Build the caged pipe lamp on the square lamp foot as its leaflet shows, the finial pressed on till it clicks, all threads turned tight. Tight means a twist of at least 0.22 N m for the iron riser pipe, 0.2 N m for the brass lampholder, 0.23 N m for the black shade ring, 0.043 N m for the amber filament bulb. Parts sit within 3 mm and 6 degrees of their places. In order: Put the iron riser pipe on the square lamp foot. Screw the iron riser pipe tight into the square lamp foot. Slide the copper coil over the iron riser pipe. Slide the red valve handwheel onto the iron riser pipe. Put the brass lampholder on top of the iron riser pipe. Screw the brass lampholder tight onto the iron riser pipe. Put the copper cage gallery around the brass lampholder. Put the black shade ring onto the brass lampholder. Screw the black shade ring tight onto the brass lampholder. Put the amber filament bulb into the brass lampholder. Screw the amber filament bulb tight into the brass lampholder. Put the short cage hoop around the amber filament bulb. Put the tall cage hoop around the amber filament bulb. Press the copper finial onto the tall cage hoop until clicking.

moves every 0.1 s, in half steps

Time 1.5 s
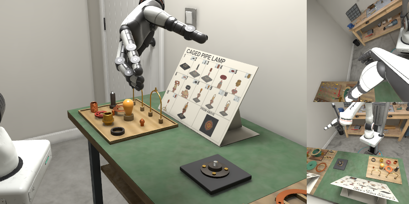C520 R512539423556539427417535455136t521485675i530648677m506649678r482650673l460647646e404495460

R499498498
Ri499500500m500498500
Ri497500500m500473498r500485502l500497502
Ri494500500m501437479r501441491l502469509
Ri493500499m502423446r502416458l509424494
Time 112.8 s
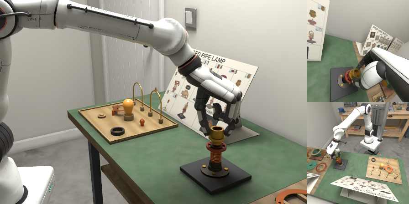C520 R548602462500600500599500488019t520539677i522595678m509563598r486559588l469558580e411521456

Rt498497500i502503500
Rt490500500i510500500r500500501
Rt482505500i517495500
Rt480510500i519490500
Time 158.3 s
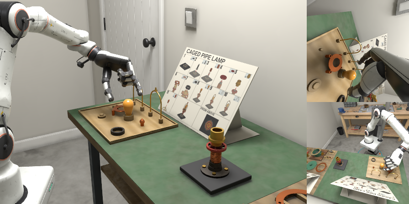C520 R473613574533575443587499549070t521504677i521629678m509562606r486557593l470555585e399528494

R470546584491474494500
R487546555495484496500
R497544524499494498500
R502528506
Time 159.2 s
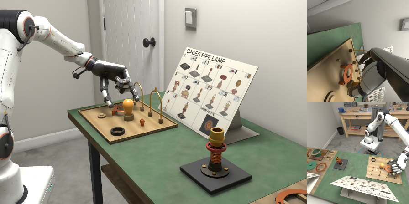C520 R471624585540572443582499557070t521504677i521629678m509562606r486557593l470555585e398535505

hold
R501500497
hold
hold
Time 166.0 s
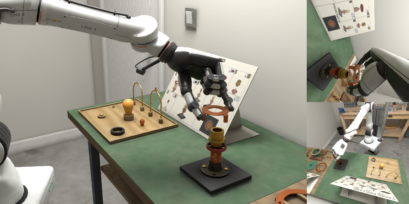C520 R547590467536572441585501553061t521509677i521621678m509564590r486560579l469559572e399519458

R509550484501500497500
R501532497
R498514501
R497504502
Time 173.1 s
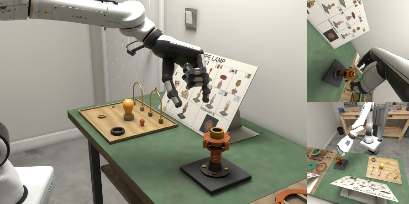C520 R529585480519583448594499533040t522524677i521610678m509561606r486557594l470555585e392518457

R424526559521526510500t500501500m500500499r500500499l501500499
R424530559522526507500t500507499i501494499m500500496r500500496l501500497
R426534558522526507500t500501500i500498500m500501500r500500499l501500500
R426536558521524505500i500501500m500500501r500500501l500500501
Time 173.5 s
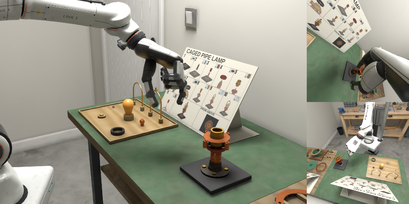C520 R512591495507591459599499515034t522527676i522604677m509562603r486557592l470555583e388518455

R428536557521524505500
R426538558522524504500
R426542558521524502500
R426542555521524502500
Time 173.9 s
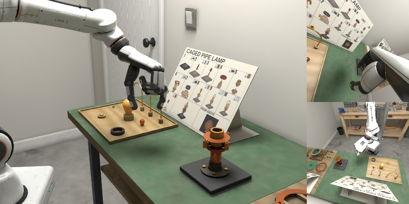C520 R496600508501596473600499498038t522525677i521607678m509562605r486557594l470555585e386518453

R428542554520524501500
R430544553520524501500
R426548555522524500500
R431548552520522498500
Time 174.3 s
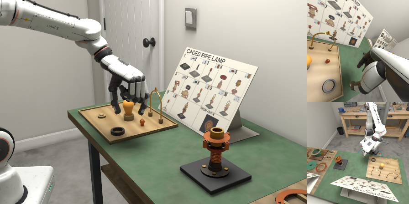C520 R480609522499599488598499480038t522525677i521607678m509562605r486557594l470555585e385518452

R436554549518520498500
R445556540516516499500
R464554525510510500500
R486542507506504501500
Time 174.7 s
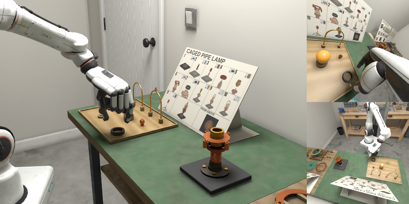C520 R469620531501600498595499469038t522525677i521607678m509562605r486557594l470555585e387518454

R497526499
R499512498
hold
hold
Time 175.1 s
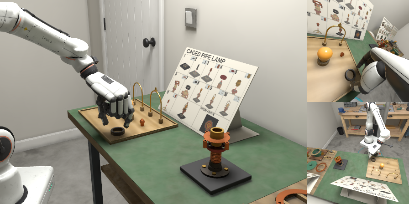C520 R468625532500600500595500468038t522525677i521607678m509562605r486557594l470555585e388518456

hold
R502510506
R503520512
R502526511
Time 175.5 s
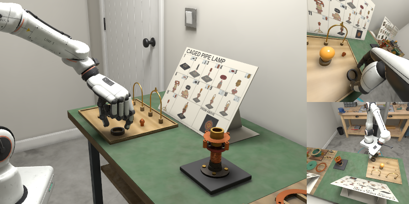C520 R469628534500600500595500468038t522525677i521607678m509562605r486557594l470555585e389518458

R501526504
R501522502501502502500
R500516500
hold
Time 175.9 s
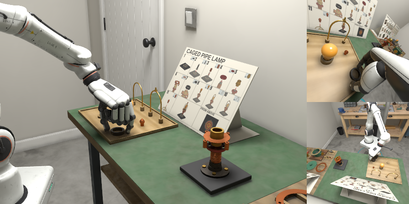C520 R469632535499600500594501467038t522525677i521607678m509562605r486557594l470555585e391518461

hold
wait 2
Rt500506500i500496500
hold
Ri500496500
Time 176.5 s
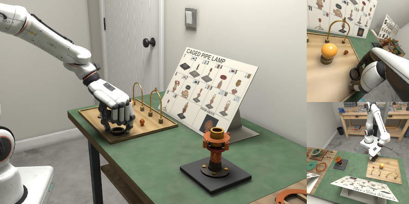C520 R469632534499600500594501467033t522529677i521605678m509562605r486557594l470555585e391518461

Rt500505500i500496500
Ri500496500
Rt500504500
Rt500502500i500498500
Rt500507499i501493499m500500497r500500497l501500497
Rt501511497i502488498m500499495r500500496l501501496
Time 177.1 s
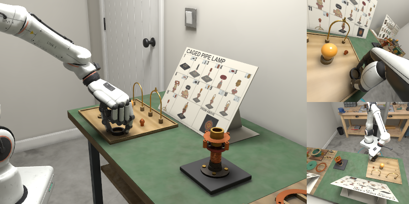C520 R469632534499600500594501467027t521533677i522602678m509562603r486557592l470556583e391518461

Ri501488498r500500496
Rt501512498i501487498m500500495r500500496l501501496
Rm500500495r500500496
Rr500501496l501501497
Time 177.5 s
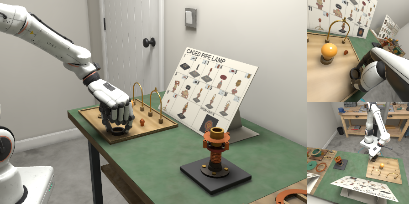C520 R469632534499600500594501467026t522534677i521602678m509561598r486557588l470557579e391518461

Rm500500496r500501496l500501497
Rm500500496r500501496l500501497
R499494498
R499480498m500501497r500501496l500501497
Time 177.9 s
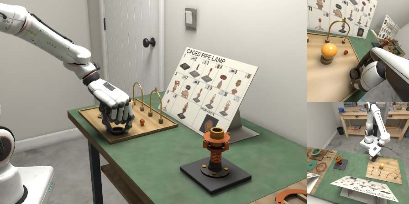C520 R469632534499600500594501467026t522534677i521602678m509561593r486558583l470558575e391518461

R501462497
R504448495m500502498r499502498l500501498
R516440484500498500500
R535430469500496500500m500502498r499502499
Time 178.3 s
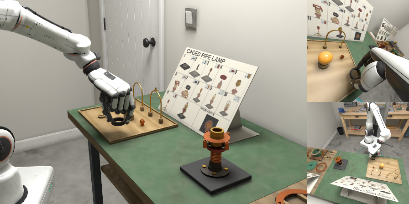C520 R471620532500600500595500468027t522533677i521601678m509563590r486560580l469559573e388518456

R552430452500496500500
R562438443500494500500
R567448439499494498500
R573452433499494498500
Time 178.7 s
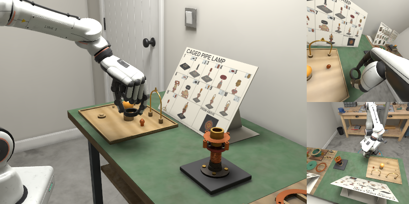C520 R483608522499600500596501472028t522534677i521601678m509564589r485560580l469559573e384518450

R576456433499494498500
R574460435499494498500
R574464432499494496500
R576466431499494496500
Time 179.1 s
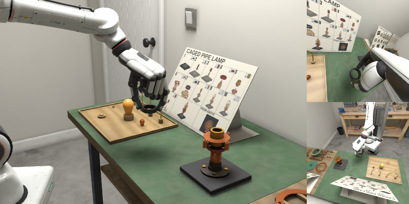C520 R502599505499600500597501477028t522534677i521601678m509564589r485560580l469559573e382518451

R576466431499496498500
R574468432499496498500
R576470431499494496500
R576472433499494496500
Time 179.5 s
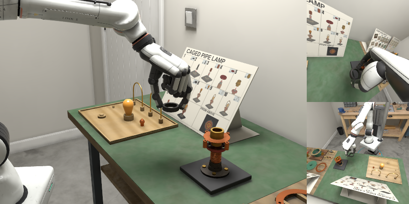C520 R518592490499600500598501482028t522534677i521601678m509564589r485560580l469559573e387518455

R576472433499494498500
R578474430499494498500
R578478430501494497500
R578482430501494497500
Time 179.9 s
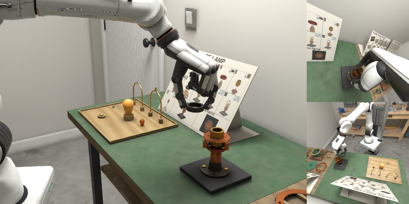C520 R535587475498600500599502487028t522534677i521601678m509564589r485560580l469559573e398519457

R574496435499494496500
R567514439499496496500
R547528458499498498500
R521534481
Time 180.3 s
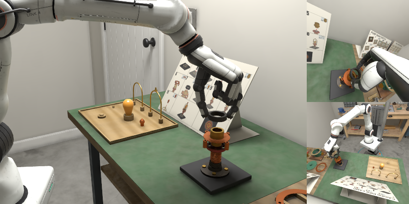C520 R548590463498600500600502490028t522534677i521601678m509564589r485560580l469559573e411521456

R502530496
R497516502
R497506502501500497500
hold
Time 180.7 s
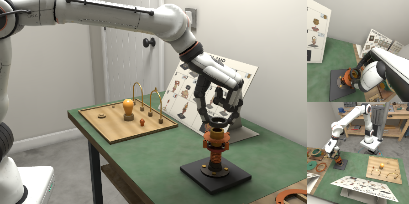C520 R548594464500600500600500490028t522534677i521601678m509564589r485560580l469559573e411521456

R497500499
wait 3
R497498499
R496498501
hold
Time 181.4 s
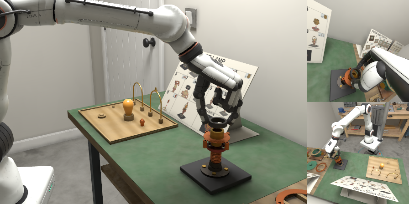C520 R548594464500600500600500490028t522534677i521601678m509564589r485560580l469559573e411521456

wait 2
R498500497
R495502493
R494506492
R495506493
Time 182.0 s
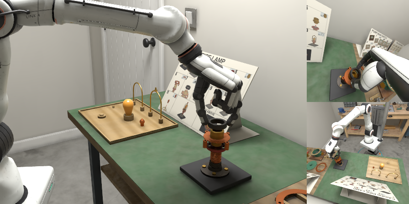C520 R547595463500600500600500490028t522534677i521601678m509564589r485560580l469559573e410521456

R498508497
R497508499
R497506499
R497504499
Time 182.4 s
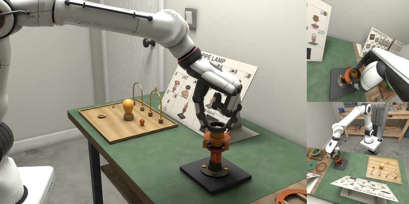C520 R547597463500600500600500490028t522534677i521601678m509564589r485560580l469559573e410521456

R499504498
R500504500
R500506500
R497498499
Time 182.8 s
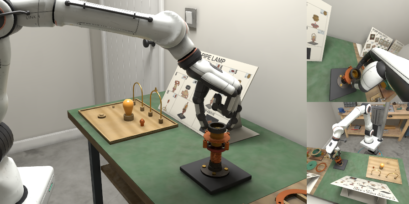C520 R547597463500600500600500490028t521533677i521601678m509564589r485560580l469559573e411521456

hold
hold
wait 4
R500496500
R500492500
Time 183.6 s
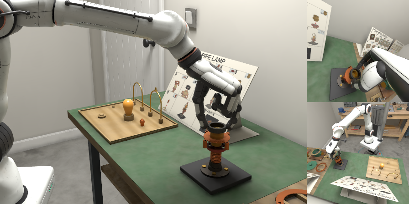C520 R547597463500600500600500490028t522533677i521601678m509564589r485560580l469559573e411521456

hold
R499496498
R499500498
R499504498
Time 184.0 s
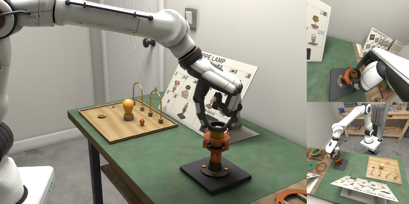C520 R547597463500600500600500490028t522533677i521601678m509564589r485560580l469559573e411521456

R497506499
R497504499
R497502499
R499504498
